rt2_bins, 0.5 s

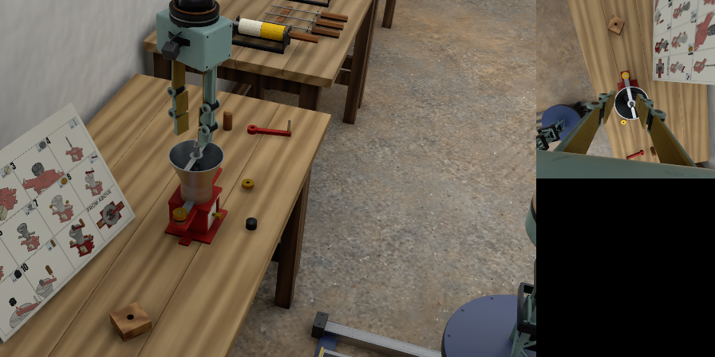R 884 389 298, 1 1 -100, 94 -35 1, 51. Camera 446 1470 1078, 20 -77 -61, -95 -29 6

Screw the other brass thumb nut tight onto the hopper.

0 106 44 112 127 128 141 176
